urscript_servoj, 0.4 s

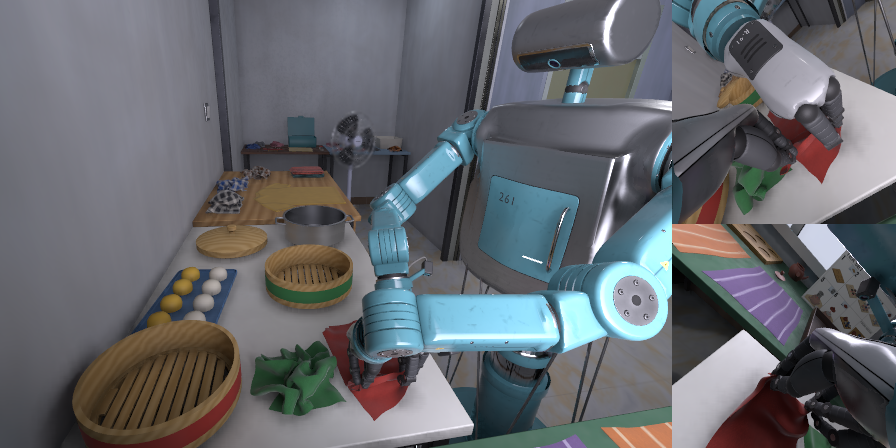R joints 58 5 -64 74 58 -61 -20, 484 92 835, 0 0 -100, 25 97 0, 0, tips 15 37 125, 22 49 125, 4 51 126. L joints 62 6 -36 45 69 -86 -82, 556 71 834, 0 0 -100, 20 98 0, 0, tips 14 -41 124, 22 -46 124, 3 -50 126. Torso joints 304. Base. Camera 793 428 1274, -41 -84 -36, -90 42 3
servoj([1.0105, 0.0802, -1.1241, 1.2948, 1.0184, -1.0627, -0.3541]) # right
rq_move(255) # right
set_thumb([0.015, 0.037, 0.125]) # right
set_index([0.022, 0.049, 0.125]) # right
set_middle([0.004, 0.051, 0.126]) # right
servoj([1.0759, 0.0994, -0.6353, 0.7853, 1.1991, -1.4993, -1.4306]) # left
rq_move(255) # left
set_thumb([0.014, -0.041, 0.124]) # left
set_index([0.022, -0.046, 0.124]) # left
set_middle([0.003, -0.050, 0.126]) # left
set_torso([0.304])
set_base([0.000, 0.000, 0.0000])

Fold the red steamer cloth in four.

servoj([0.9794, 0.0620, -1.1291, 1.2358, 1.0140, -0.9994, -0.4032]) # right
rq_move(254) # right
set_thumb([0.019, 0.069, 0.111]) # right
set_index([0.018, 0.029, 0.116]) # right
set_middle([0.005, 0.040, 0.120]) # right
servoj([1.0955, 0.0621, -0.6296, 0.6380, 1.2133, -1.4655, -1.5570]) # left
set_thumb([0.019, -0.070, 0.112]) # left
set_index([0.018, -0.030, 0.116]) # left
set_middle([0.005, -0.040, 0.120]) # left
